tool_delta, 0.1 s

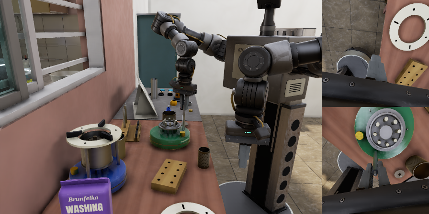R 117 364 1102, 0 100 0, -81 0 59, 12. L 235 361 578, 0 100 0, -98 0 19, 0. Base. Camera 542, 0 31 95, 100 0 0

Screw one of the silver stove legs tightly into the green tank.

R499500500500500561497 L500500500 B500500500
